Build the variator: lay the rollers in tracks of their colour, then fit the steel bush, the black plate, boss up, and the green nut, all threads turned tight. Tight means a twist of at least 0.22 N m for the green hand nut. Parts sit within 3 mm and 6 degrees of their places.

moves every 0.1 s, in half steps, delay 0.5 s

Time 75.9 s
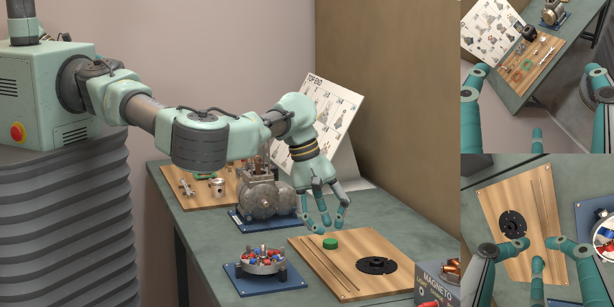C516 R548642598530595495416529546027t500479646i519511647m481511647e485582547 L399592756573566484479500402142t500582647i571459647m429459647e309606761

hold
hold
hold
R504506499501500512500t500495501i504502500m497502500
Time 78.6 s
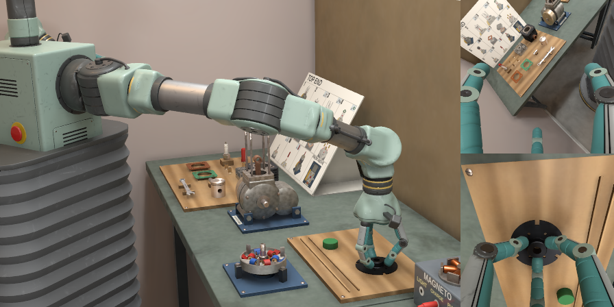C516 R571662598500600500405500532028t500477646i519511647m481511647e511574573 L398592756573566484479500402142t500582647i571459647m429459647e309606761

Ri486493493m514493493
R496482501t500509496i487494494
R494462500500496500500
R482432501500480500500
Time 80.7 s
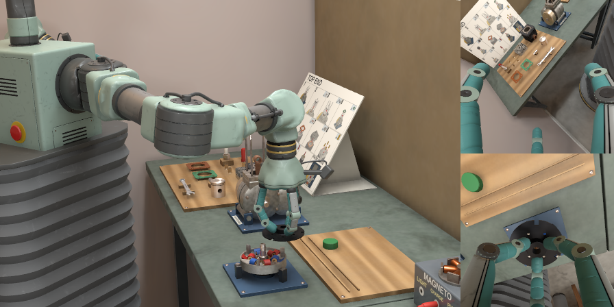C516 R520642595500600500446500416023t500480646i517509646m483510646e477574541 L398592756573566484479500402142t500582647i571459647m429459647e309606761

hold
hold
R499500498
R499504498501500502500
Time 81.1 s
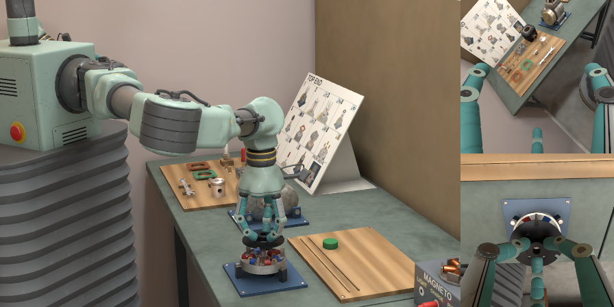C516 R512645595500600500472500404023t500480646i517509646m483510646e473573538 L398592756573566484479500402142t500582647i571459647m429459647e309606761

R499510498i486494494m513492494
R499512498
R498514499
R498512499
R498512499
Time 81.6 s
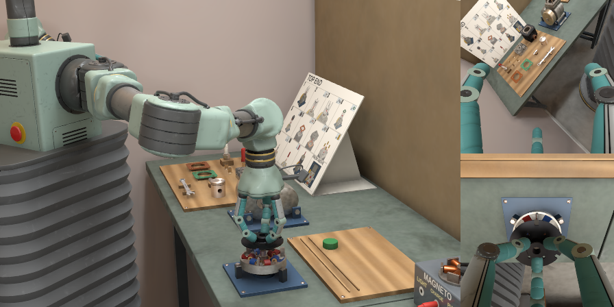C516 R511645595500600500473500404023t500480646i517509646m483510646e472573538 L398592756573566484479500402142t500582647i571459647m429459647e309606761

R498512501
R498514501
R498514501
R498514499
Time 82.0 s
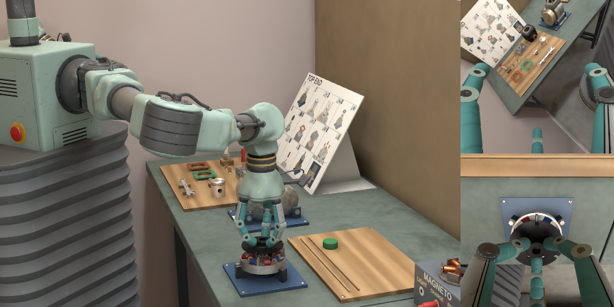C516 R512647595499600500473500404023t500480646i516509646m482509646e473573538 L398592756573566484479499402142t500582647i571459647m429459647e309606761

R498514499
hold
R498504499
hold
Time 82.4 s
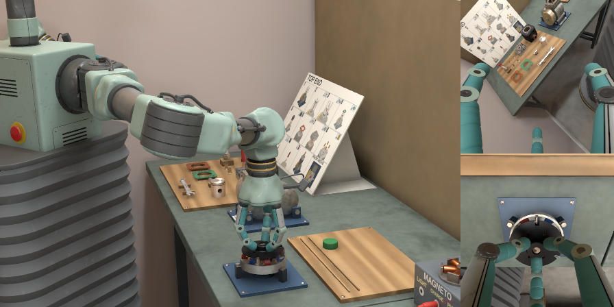C516 R512650595499600500473500404023t500480646i516509646m482509646e473574539 L398592756573566484479500402142t500582647i571459647m429459647e309606761

hold
hold
hold
Rt500506498i492496496m510495496
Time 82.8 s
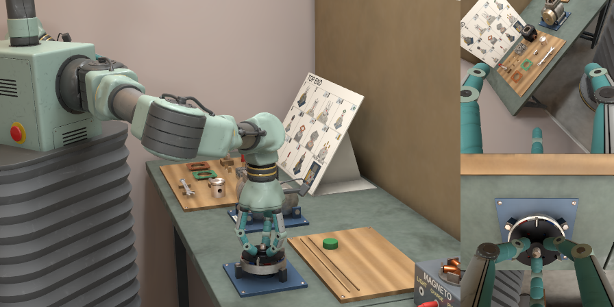C516 R512652595499600500473500404023t500480646i516509646m482509646e474574539 L398592756573566484479500402142t500582647i571459647m429459647e309606761

Rt500501499i498499499m502499499
Rt500499500i501501500m499501500
Rt500498500i502501500m498501500
Rt500497500i503502500m497502500
Rt500497500i503502500m497502500
Rm497502500
Ri502502500
R498494499i502501500m498501500
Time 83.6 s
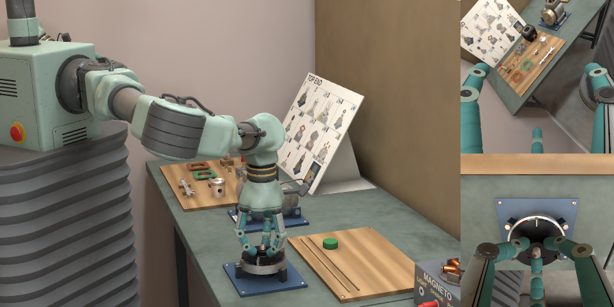C516 R512652595499600500473500404026t500478646i518510646m481510647e474574539 L398592756573566484479499402142t500582647i571459647m429459647e309606761

R498482499i502501500m499500500
R501466502499498498500i502501500
R511450511500492492500m500501500e502488499
R526442526500484484500t500499500m500501500e515490508
R551450548499474475500e539494522
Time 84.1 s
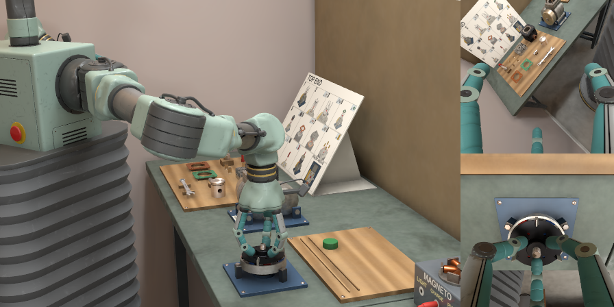C516 R511652595499600500473500404033t500475646i520512646m478512646e474574539 L398592756573566484479499402142t500582647i571459647m429459647e309606761

R573464569498466469500e565498538
R590480585497462468500e582500550
R599490593495460466500e592502561
R601500594495460466500
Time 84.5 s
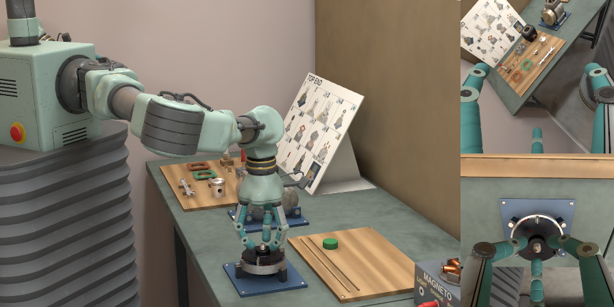C516 R512648596501600500475500403035t500475646i522513646m477512646e474573539 L398592756573566484479500402142t500582647i571459647m429459647e309606761

R596512591492462465500
R587528581490464465500
R571540569491466467500
R547546547493474475500
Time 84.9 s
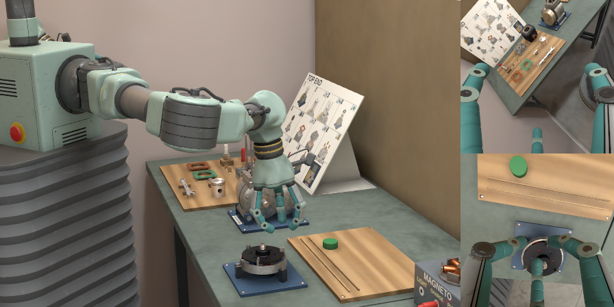C516 R524642606516599500492501400036t500474646i523513646m477513646e481572543 L398592756573566484479499402142t500582647i571459647m429459647e309606761

R527542528495482483500
R510528512
R503514503
R500504500
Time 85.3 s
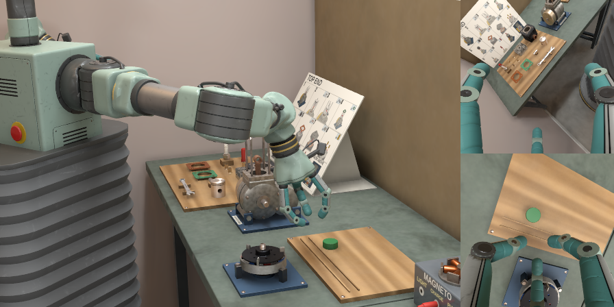C516 R540645620534594501512496401036t500474646i523513646m477513646e495572554 L398592756573566484479500402142t500582647i571459647m429459647e309606761

hold
hold
hold
R504506499499500513500t500495500i504503500m496502500
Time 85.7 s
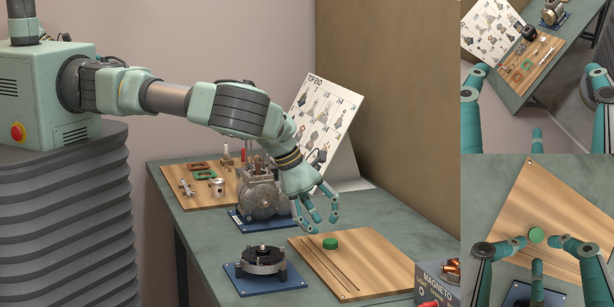C516 R545651625542591502521492403036t500474646i523513646m477513646e501572560 L398592756573566484479500402142t500582647i571459647m429459647e309606761

R512516499499500525500
R524526497497500549500
R533530499497500563500m498501500
R532534502499500563500
R526534503500500552500
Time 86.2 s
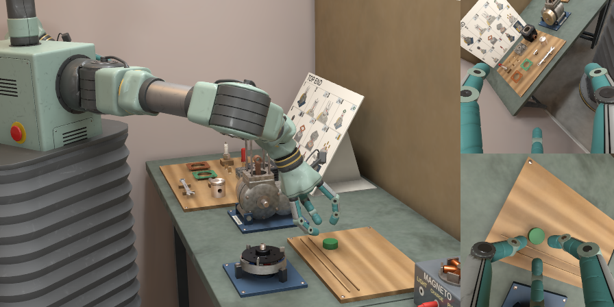C516 R545652625542591502521492403036t500474646i523513646m477513646e502572561 L398592756573566484479499402142t500582647i571459647m429459647e309606761

R513532503501500533500
R504528501
R499518498
hold
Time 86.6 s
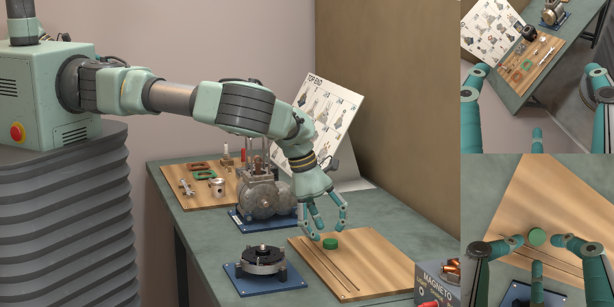C516 R547656624524597500523494403045t500469646i526516646m473515646e505573565 L398592756573566484479500402142t500582647i571459647m429459647e309606761

Rt500500501
Rm500501501
hold
hold
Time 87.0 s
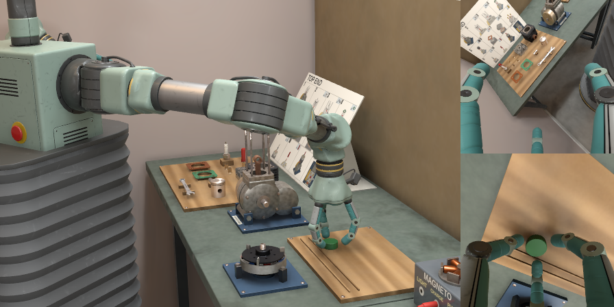C516 R550661624501600500523500403046t500469646i527516646m473515646e511573573 L399592756573566484479499402142t500582647i571459647m429459647e309606761

Rt500505499i497498500m502499501
Rt500506500i491494501m509495501
hold
Rt500505500i496497500
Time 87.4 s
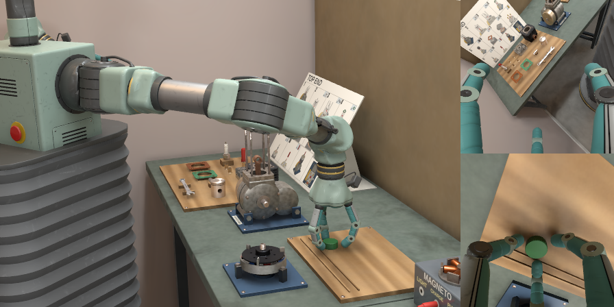C516 R550662624499600499523500403045t500469647i527516646m474515646e511574574 L398592756573566484479499402142t500582647i571459647m429459647e309606761

Rt500505500i496498500
Rt500503499i495497498m503498499
Rt500507497i489494495m508495495
Rt500511495i484491492m514491492
R496494499t500512495m515491492
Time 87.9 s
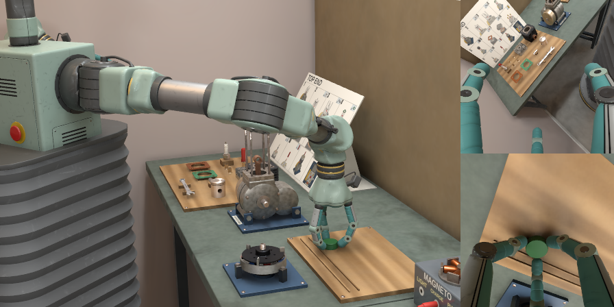C516 R550662624499600499523500403032t500475647i520511647m479512647e511574574 L398592756573566484479500402142t500582647i571459647m429459647e309606761

R496476499500498500500m514492493
R493452496500492500500
R482420488500476500500
R468400476500456500500
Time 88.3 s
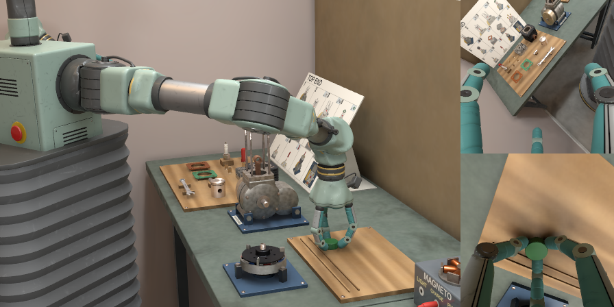C516 R550663624500600500523500403028t500477647i518510646m481511646e511574574 L398592756573566484479500402142t500582647i571459647m429459647e309606761

R442394458502434499500e445494428
R419404440502416499500e430500412
R397432423500406500500e414502402
R384460414500400500500e404498402
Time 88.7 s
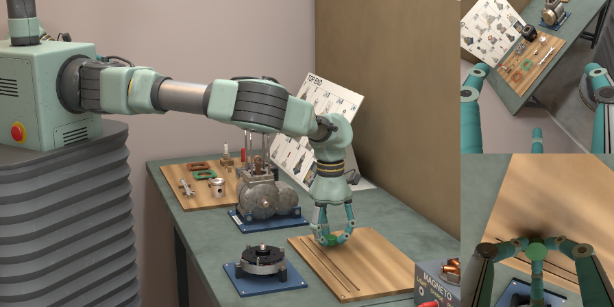C516 R550659624500600500525500403027t500477646i517510646m481511646e511573573 L399592756573566484479499402142t500582647i571459647m429459647e309606761

R378482407501396502500e397490406
R378496407501396502500e390484412
R387506417501398502500e396476427
R403512430500404500500e409474442
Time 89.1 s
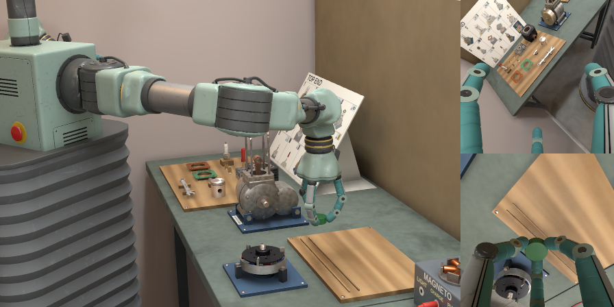C516 R542644618500600501556500417027t500477646i517510646m481511646e503572562 L398592756573566484479499402142t500582647i571459647m429459647e309606761

R427518448498420501500e435478462
R453520465500440500500
R474516480500464500500
R487510491501482502500
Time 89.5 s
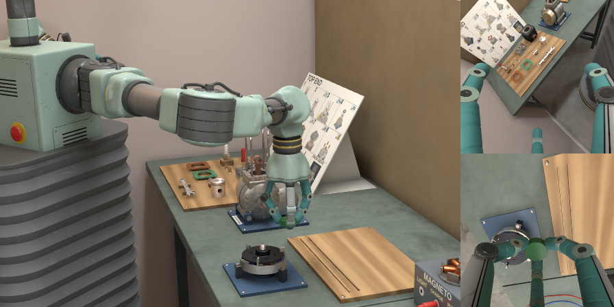C516 R524641604500600501591500459027t500477646i517510646m481511646e487571547 L398592756573566484479500402142t500582647i571459647m429459647e309606761

hold
hold
hold
hold
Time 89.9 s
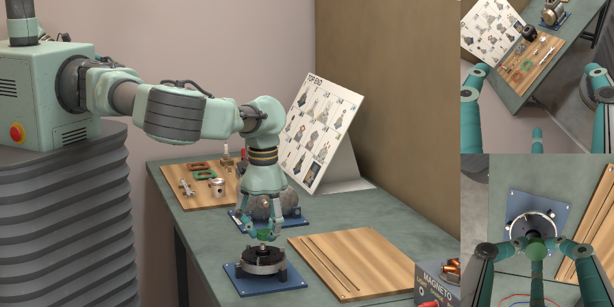C516 R512644596500600500600500499027t500477646i517510646m481511646e475568539 L398592756573566484479500402142t500582647i571459647m429459647e309606761

R500500500499500498500
R500506500
R500508500
R498510501
R498510499499500498500
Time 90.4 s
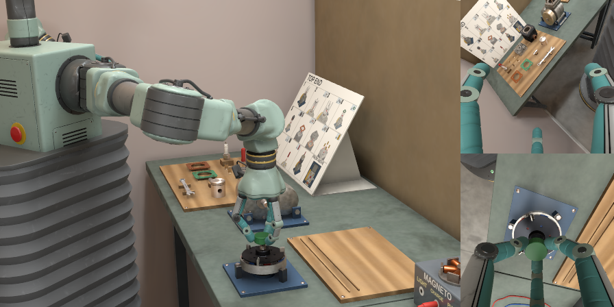C516 R512646595499600501600501505027t500477646i517510646m481511646e474567539 L398592756573566484479499402142t500582647i571459647m429459647e309606761

R498508499
R498506499
R499506498
hold
hold
